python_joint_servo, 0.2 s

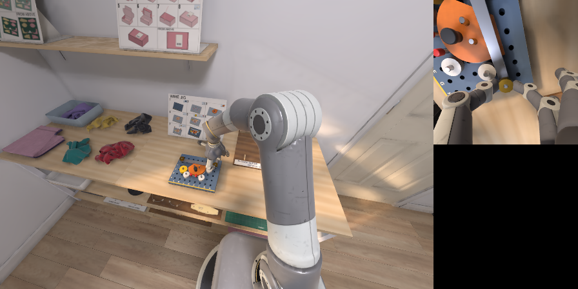R joints -25 30 11 106 -24 52 48, 509 290 64, 3 -2 -100, 94 -34 4, 21, tips 0 -23 175, 30 98 175, 0 21 177, -30 99 175. Torso joints 648. Base. Camera 18 174 758, 67 15 -72, 21 -98 0
arm.servo_j([-0.433, 0.520, 0.194, 1.847, -0.421, 0.903, 0.837])
arm.gripper.move(0.021)
arm.move_thumb(0.000, -0.023, 0.175)
arm.move_index(0.030, 0.098, 0.175)
arm.move_middle(0.000, 0.021, 0.177)
arm.move_ring(-0.030, 0.099, 0.175)
torso.move(0.648)
base.move(0.000, 0.000, 0.000)

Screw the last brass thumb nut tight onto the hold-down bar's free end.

arm.servo_j([-0.434, 0.519, 0.192, 1.845, -0.420, 0.906, 0.841])
arm.gripper.move(0.022)
arm.move_thumb(0.000, -0.025, 0.175)
arm.move_index(0.030, 0.100, 0.174)
arm.move_middle(0.000, 0.022, 0.177)
arm.move_ring(-0.030, 0.100, 0.174)
